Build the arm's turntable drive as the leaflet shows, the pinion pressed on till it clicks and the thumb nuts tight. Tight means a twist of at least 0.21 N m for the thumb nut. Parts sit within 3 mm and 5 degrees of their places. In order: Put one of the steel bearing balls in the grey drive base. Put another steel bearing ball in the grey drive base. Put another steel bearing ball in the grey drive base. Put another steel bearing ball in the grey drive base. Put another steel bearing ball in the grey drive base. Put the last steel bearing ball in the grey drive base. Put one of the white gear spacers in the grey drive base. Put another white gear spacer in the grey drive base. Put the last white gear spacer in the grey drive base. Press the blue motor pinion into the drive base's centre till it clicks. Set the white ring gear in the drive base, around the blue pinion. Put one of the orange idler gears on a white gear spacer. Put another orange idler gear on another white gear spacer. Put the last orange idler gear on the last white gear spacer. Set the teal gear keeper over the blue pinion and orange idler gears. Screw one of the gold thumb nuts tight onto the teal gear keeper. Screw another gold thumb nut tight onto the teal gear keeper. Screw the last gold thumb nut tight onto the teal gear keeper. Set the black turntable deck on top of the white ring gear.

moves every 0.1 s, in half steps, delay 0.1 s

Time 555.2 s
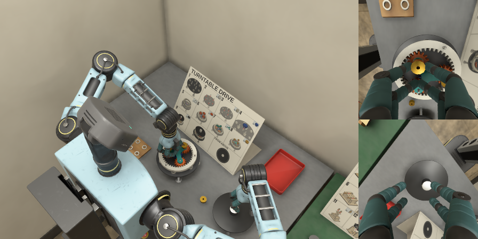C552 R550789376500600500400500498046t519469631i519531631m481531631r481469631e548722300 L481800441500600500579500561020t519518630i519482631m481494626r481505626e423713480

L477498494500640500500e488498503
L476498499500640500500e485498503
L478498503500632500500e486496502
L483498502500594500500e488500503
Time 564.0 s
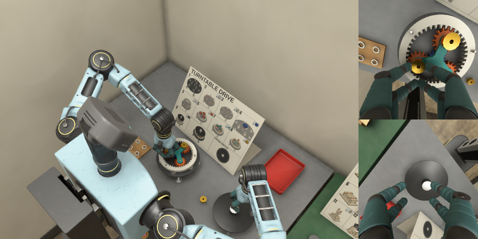C552 R550789376500600500400500498046t519469631i519531631m481531631r481469631e548722300 L476799441500600500589500455020t519518631i519482631m481494627r481505627e420712481

hold
hold
L499500502501496498500t500492497i500513495m500505497r500495497
L499500502501490498500t500499500i500499500m500501500r500501500
L500498500500480500500t500502500i500498500m500498500r500502500
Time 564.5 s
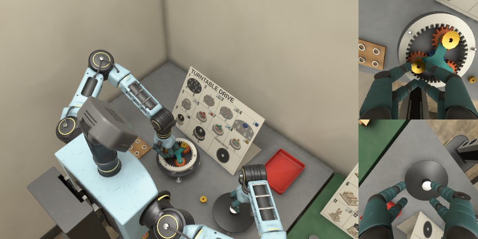C552 R550789376500600500400500498046t519469631i519531631m481531631r481469631e548722300 L476800441500600500589500454021t519519631i519482631m481494627r481506627e419712481

L503498500500464500500t500504500i500496500m500496500r500504500
L508500499500428500500m500496500
L514500498500394500500e515502497
L517500501500372500500t500499500m500493502r500507502e515500497
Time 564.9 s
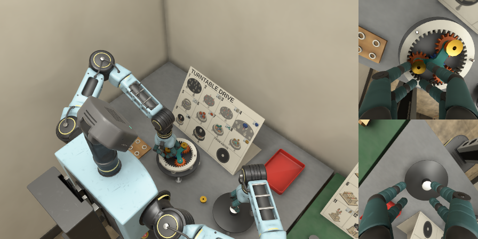C552 R550789376500600500400500498046t519469631i519531631m481531631r481469631e548722301 L477799441500600500598500479029t519523631i519478631m481490627r481509627e420713481

L518498504500362500500t500499500m500491503r500509503e512498497
L517498508500360500500m500491503r500510503e514502495
L517500511500358500500t500501500m500493502r500507502e510500497
L513500515501360498500r500505501e507500498
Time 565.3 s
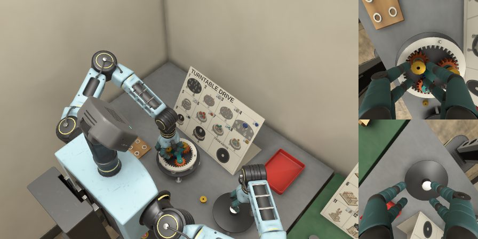C552 R550789376500600500400500498046t519469631i519531631m481531631r481469631e548722300 L481799442500600499577501564029t519522631i519477631m481481630r481519630e423713481

L509500517501360498500m500497501r500503501
L505498519500360500500
L501498521500358500500e493500502
L496498522500358500500e492496501
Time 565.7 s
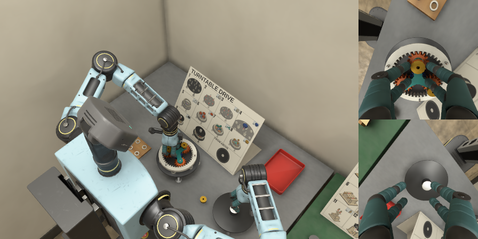C552 R550789376500600500400500498046t519469631i519531631m481531631r481469631e548722300 L482799444500600500515500599029t519523631i519477631m481478631r481522631e423713481

L491500521500358500500e489494501
L488500519500360500500e485496503
L485500516500360500500e482498504
L480500512500360500500e483494502
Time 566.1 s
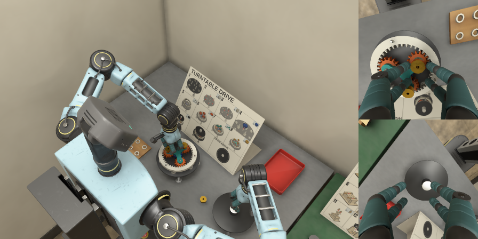C552 R550789376500600500400500498046t519469631i519531631m481531631r481469631e548722300 L481799448500600500429500571030t519523631i519477631m481478631r481522631e420712481

L478500508500358500500
L476498504500358500500
L476498501500358500500
L475500496500360500500e486496502
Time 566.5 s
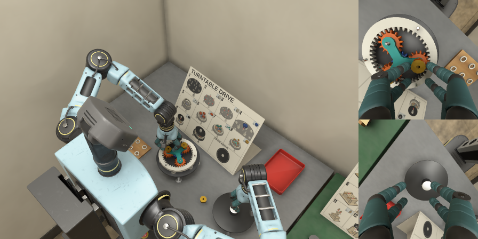C552 R550789376500600500400500498046t519469631i519531631m481531631r481469631e548722300 L478799449500600500400500506030t519523631i519477631m481478631r481522631e417712482

L478500493500360500500e490492500
L480500487500360500500
L484498485500358500500
L486498482500358500500
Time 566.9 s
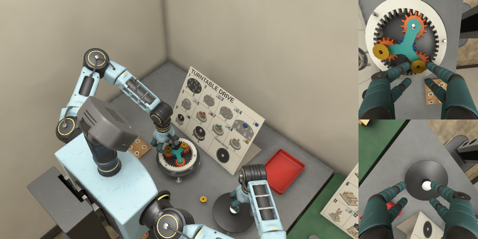C552 R550789376500600500400500498046t519469631i519531631m481531631r481469631e548722300 L475800448500600500428500431030t519523631i519477631m481478631r481522631e415711482

L489500479500358500500e506498499
L494500478500360500500e512496497
L499500479500368500500e515496497
L500498484500406500500
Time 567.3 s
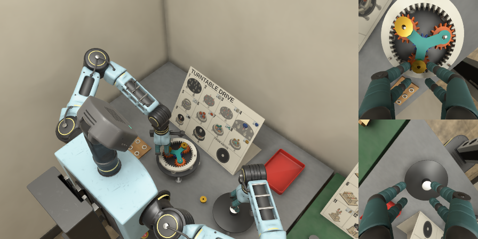C552 R550789376500600500400500498046t519469631i519531631m481531631r481469631e548721300 L473800445500600500502500400030t519523631i519477631m481478631r481522631e415711482

L499498492500448500500
hold
hold
L497500500
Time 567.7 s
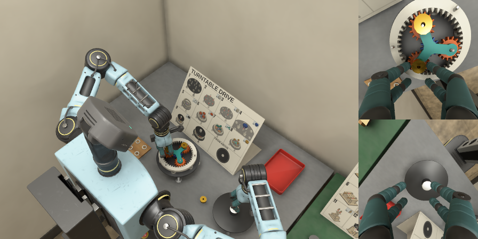C552 R550789376500600500400500498046t519469631i519531631m481531631r481469631e548722300 L474799443500600500534500406030t519523631i519477631m481478631r481522631e417711482

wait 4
L498500499
hold
hold
Lt500495500i500505500m500505500r500495500
L497500500500502500500
Lt500495500i500505500m500505500r500495500
L497500500500506500500t500501500i500502500m500505500r500495500
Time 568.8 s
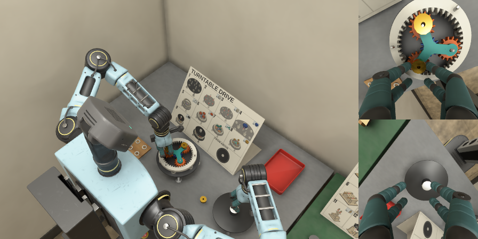C552 R550789376500600500400500498046t519469631i519531631m481531631r481469631e548722300 L474800443500600500534500406024t519520631i519480631m481481631r481519631e417711482

L498500503500512500500t500488496i500517494m500516494r500484494
L496500505500526500500t500477489i500533482m500530483r500470483
L497500510500564500500t500469483i500542471m500537473r500463473
L498500516500604500500t499471484i500540472m500527479r500473479e490500503
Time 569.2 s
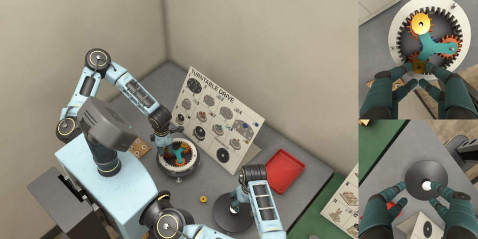C552 R550789376500600500400500498046t519469631i519531631m481531631r481469631e548722300 L474800444499600500524500403020t519518630i519483631m481495626r481505626e416711482

L501498521500632500500t499471485i500541472m500528480r500472480e492498501
L503498522500644500500t500470484i500542471m500528479r500472479e494498501
L508498522500646500500e496502502
L511498519500648500500e503500500
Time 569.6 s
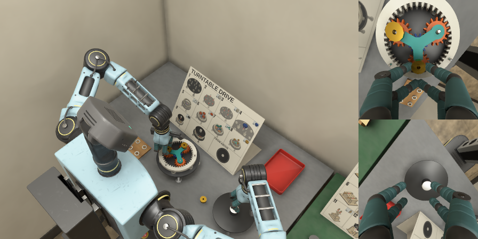C552 R550789376500600500400500498046t519469631i519531631m481531631r481469631e548722300 L474800447499600500461500408019t518518630i519483631m481495626r481505626e415711482

L516498515498648499500e506502499
L518498509498648499500e511502499
L519498505498648499500e514504498
L520498500500648500500e520504498
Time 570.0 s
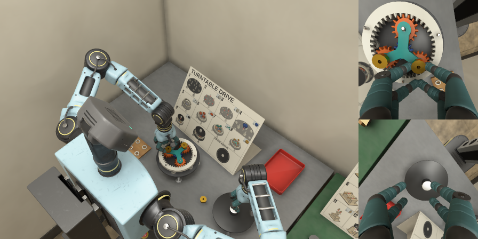C552 R550789376500600500400500498046t519469631i519531631m481531631r481469631e548722300 L477800449500600500405500470019t519518630i519483631m481495626r481505626e416711482

L519498495500650500500t499471485m500528480r500472480e520504498
L517498491500650500500e521504496
L515498487500648500500e521504496
L511498483500648500500e518502496
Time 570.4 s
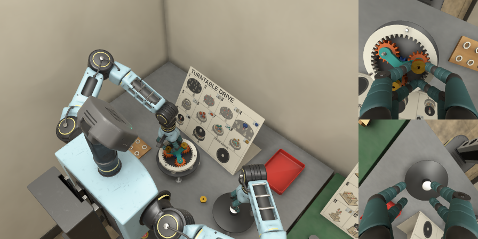C552 R550789376500600500400500498046t519469631i519531631m481531631r481469631e548722300 L481800448500600500422500563019t519518630i519483631m481495627r481505627e420712481

L508498481500648500500e518502496
L503498480500650500500t500472486i500541472m500527480r500473480e515504497
L499498479500650500500e512504497
L493498479500648500500e506500499
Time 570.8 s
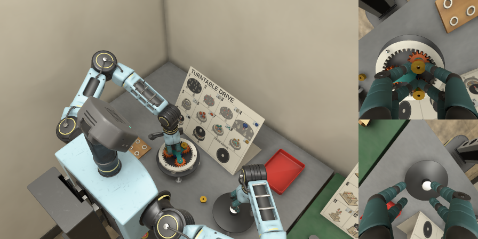C552 R550789376500600500400500498046t519469631i519531631m481531631r481469631e548722300 L483800445500600500498500600019t519517630i519482631m481495627r481505627e423713481

L489498481500636500500e503500500
L487498485500622500500
L486498489500604500500
L486498492500590500500
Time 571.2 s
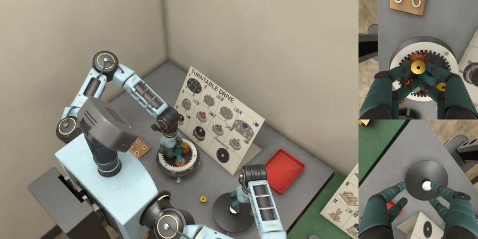C552 R550789376500600500400500498046t519469631i519531631m481531631r481469631e548722300 L482800442500600500563500578019t519517630i519482631m481495627r481505627e423713480

L488498496500574500500e497498500
L490498497500560500500e497496500
L491498498500538500500
hold
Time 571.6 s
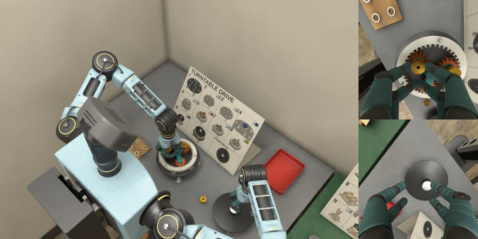C552 R550789376500600500400500498046t519469631i519531631m481531631r481469631e548722300 L480800441500600499591501541019t519517630i519482631m481495627r481505627e423713481

L496498502501508498500
hold
hold
hold
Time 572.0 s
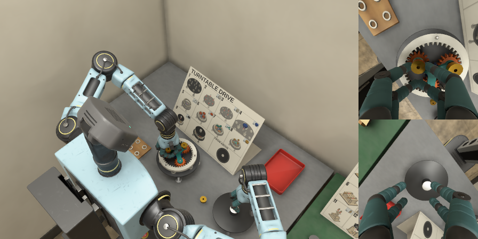C552 R550789376500600500400500498046t519469631i519531631m481531631r481469631e548722301 L480800440500600500594500533019t519518630i519483631m481495627r481505627e423713481

R489502504500492500500t500505500i500495500m500495500r500505500 Lt500485495i500523490m500514492r500486492
R480508510500482500500 Lt500501500i500501500m500499500r500499500
R461518518500462500500i500495500m500495500 L497496500t500502500i500498500m500498500r500502500
R445528525500444500500t500507498i500490498m500489497r500511497e518498539 L497494500500500500500t500504500i500496500m500497500r500504500
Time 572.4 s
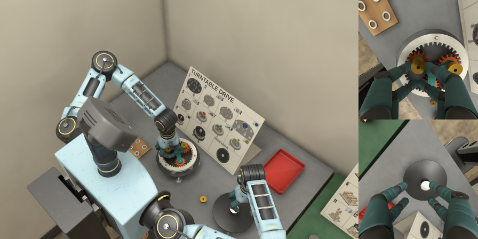C552 R548790377500600500400500492038t519473631i519528631m481528631r481473631e549721301 L480800441500600500594500533022t520519631i519481631m481493627r481506627e422713481

R424536535500424500500t500501500i500498500m500499500r500502500 L497486500m500498500
R412544541500410500500m500501500r500499500 L496474502
R404548544502402501500i500503501 L490458510500498500500t500499500m500493502r500507502
R399550545502398501500t500499500 L480448522500494500500t499499501m500490503r500510503
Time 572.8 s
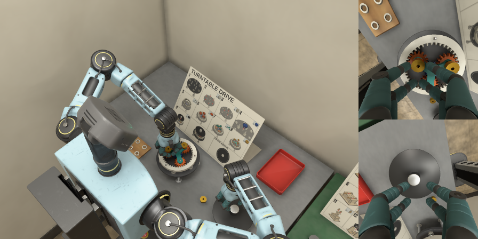C552 R536796383500600499414500450033t519475631i519524631m481524631r481476631e552720310 L479797441500600500594500533028t520522631i519478631m481491627r481509627e422712481

R399548545502398501500e518500613 L461456546500490500500t499500501m500490503r500510503
R400548546502398501500e511500623 L444470568500490500500t499501500m500492502r500508502e407494508
R405546543502404501500e501504618 L430486590500488500500m500495501e388504506
R415542537502414501500e495510610 L423492602500488500500r500503501e380512500
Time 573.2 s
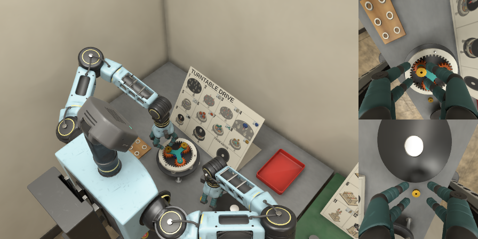C552 R520805391500600499457499410035t519475631i519525631m481525631r481474631e557720329 L473790449500600500593500538028t519522631i519477631m481480630r481520630e411710482

R431538530502428501500 L419496607500486500500m500498501
R447534522502444501500 L417496605502486501500
R469530514502464501500 L420496602500486503500m500499500r500501500e391542480
R485524506 L425496596500486503500
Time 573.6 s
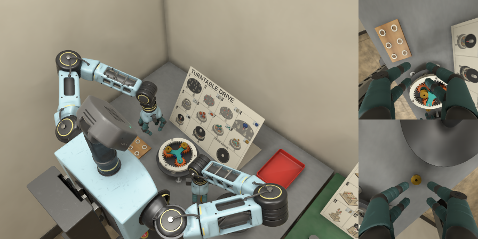C552 R509812397500600499496499400035t519475631i519525631m481525631r481474631e556722346 L461789468501600499589499545029t518522631i519477631m481478631r481522631e390713482

L436498582500488503500
R501506498 L448498566503492502500
L463498547503494502500
L475498531
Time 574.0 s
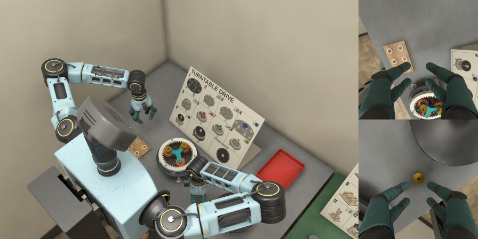C552 R508814397500600500501500400035t519475631i519525631m481525631r481474631e555724349 L450789482501600499586500550029t518522631i519477631m481478631r481522631e376719478

hold
hold
L497498500
hold
hold
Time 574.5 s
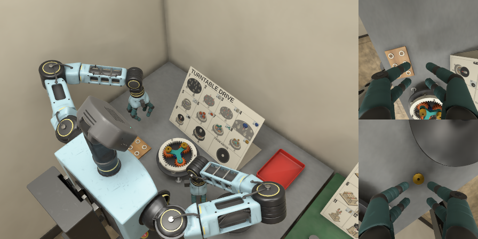C552 R508814397500600500501500400035t519475631i519525631m481525631r481474631e555724349 L448789485500600500586500551029t518522631i519477631m481478631r481522631e373720477

hold
hold
hold
R500500497 L501498496
R501500496 L502498497
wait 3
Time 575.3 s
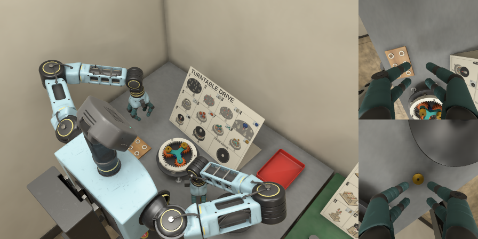C552 R508814397500600500501500400035t519475631i519525631m481525631r481474631e555724348 L448789485500600500586500551029t518522631i519477631m481478631r481522631e374720478

hold
R501504498
R501510498
R503520500501500498500
R504528498
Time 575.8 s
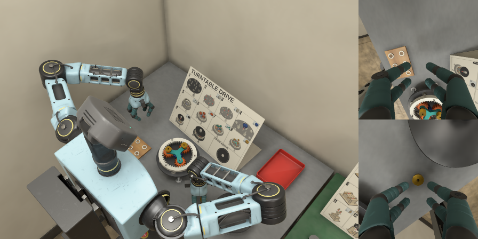C552 R509816397500600500501500400035t519475631i519525631m481525631r481474631e555725349 L448789485500600500586500551029t518522631i519477631m481478631r481522631e374720478

R502532497
R501530496
R500524497
R500516497
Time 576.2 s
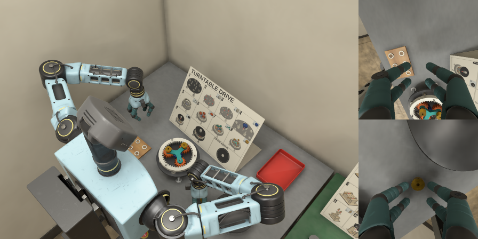C552 R509821397500600500501500400035t519475631i519525631m481525631r481474631e555727349 L449789485500600500586500551029t518522631i519477631m481478631r481522631e374720478

hold
hold
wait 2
Rt500510500i500490500m500490500r500510500
Rt500504499i500494499m500495499r500505499
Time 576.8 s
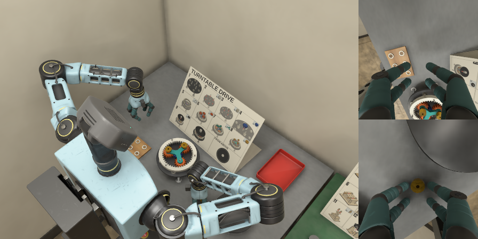C552 R509822397500600500501500400034t519475631i519525631m481525631r481475631e555729350 L448789485500600500586500551029t518522631i519477631m481478631r481522631e374720478

Rt500504500i500496500m500497500r500503500
Rt500499500i500500499m500496500r500504500
hold
hold
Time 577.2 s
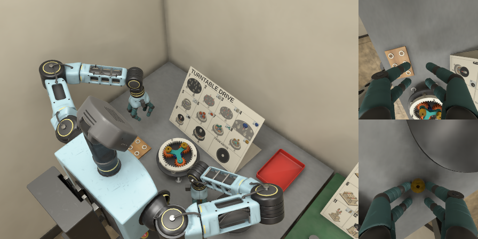C552 R509822397500600500501500400026t519479631i519521631m481520631r481480631e555729350 L448789485500600500586500551029t518522631i519477631m481478631r481522631e374720478

Rt500504499i500495499m500496499r500504499
Rt500510497i500486496m500489496r500511496
Rt500515495i500478492m500481492r500519492
Rt500515494i500478491m500483492r500517492
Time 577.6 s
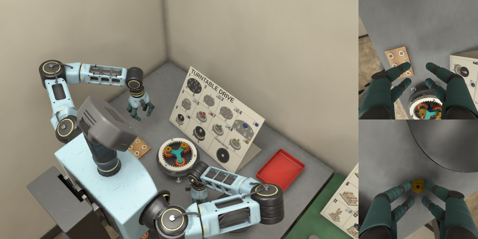C552 R509822397500600500501500400023t519481631i519519630m481513630r481486630e555729350 L448789485500600500586500551029t518522631i519477631m481478631r481522631e374720478

Rt500516494i500477491m500488494r500512494
R498498499r500510495
R498494499t500515495
R498488499i500476490
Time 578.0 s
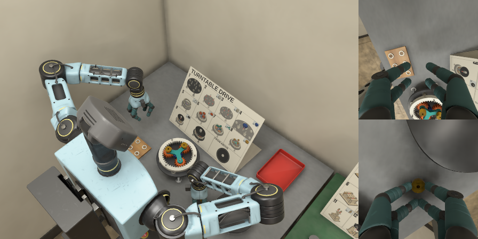C552 R509822397500600500501500400020t519482630i519519631m481506627r481494627e555729350 L448789485500600500586500551029t518522631i519477631m481478631r481522631e374720478

R500480497e501484498
R500472497
R501470498
R501474498
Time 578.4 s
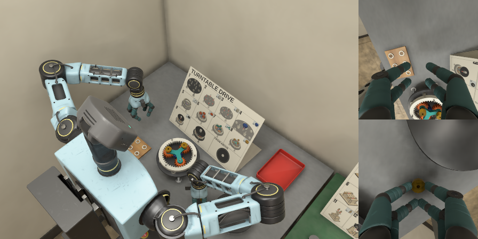C552 R509819397500600500501500400020t519482630i519519631m481506627r481494627e555727349 L449789485500600500586500551029t518522631i519477631m481478631r481522631e374720478

R500480500
hold
hold
hold
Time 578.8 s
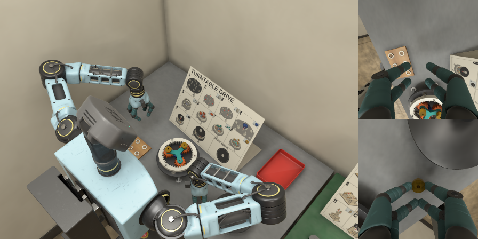C552 R509816397501600500501500400020t519482630i519519631m481506627r481494627e555725348 L448789485500600500586500551029t518522631i519477631m481478631r481522631e374720478

hold
R498496499500492500500
R498494503500484500500
R495488509500468500500
R493482515500452500500
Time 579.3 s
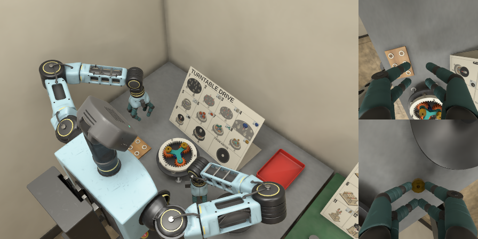C552 R509815397500600500505500400020t519482630i519519631m481506627r481494627e555724349 L449789485500600500586500551029t518522631i519477631m481478631r481522631e374720478

R490474520500434500500
R487470523500424500500e490474525
R487468526500418500500e489470527
R487468526500416500500
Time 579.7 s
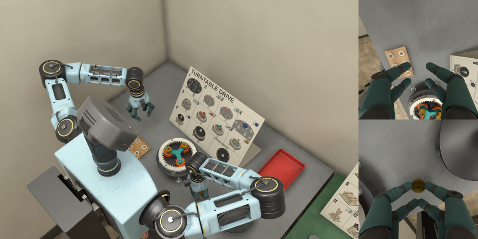C552 R507812401500600500538500407020t519482630i519519631m481506627r481494627e554721352 L449789485500600500586500551029t518522631i519477631m481478631r481522631e374720478

R489468527500414500500 L500498497
R487468526500414500500
R486468527500414500500
R486470527500414500500
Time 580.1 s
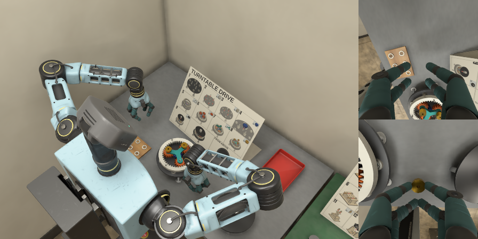C552 R505806406500600500578500437020t519482630i519519631m481506627r481494627e553717356 L448789485500600500586500551029t518522631i519477631m481478631r481522631e374720478

R485472529500414500500
R487472530500414500500e485482526
R487472530500414500500
R487472530500414500500
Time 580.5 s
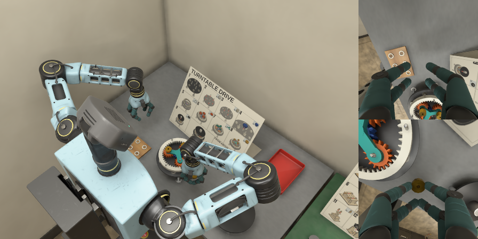C552 R503801411500600500598499483020t519482630i519519631m481506627r481494627e551715360 L449789485500600500586500551029t518522631i519477631m481478631r481522631e374720478

R485476532501414498500
R484478533503416500500
R484480533502416501500
R484482533500414500500
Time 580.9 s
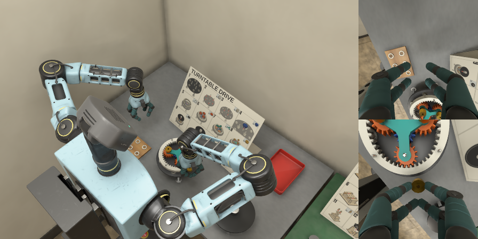C552 R501797417501600500595499533020t519482630i519519631m481506627r481494627e548713365 L448789485500600500586500551029t518522631i519477631m481478631r481522631e374720478

R484484533500414500500
R484486536501414498500
R483488538503416500500
R484490536503416500500e481502528
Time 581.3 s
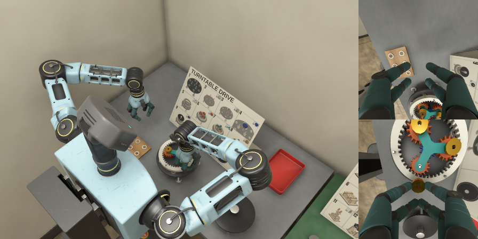C552 R498794424501600500562499578020t519482630i519519631m481506627r481494627e545714370 L448789485500600500586500551029t518522631i519477631m481478631r481522631e374720478

R485490532502424501500
R486492527500434500500
R488496521500446500500
R492500514503458500500
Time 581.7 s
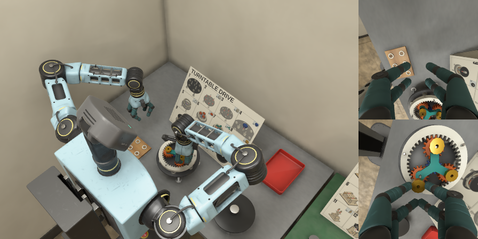C552 R496793429500600501527499596020t519482630i519519631m481506627r481494627e543714373 L448789485500600500586500551029t518522631i519477631m481478631r481522631e374720478

R497508508503474500500
R499512502
R498512499500496500500t500514495i500475489
hold
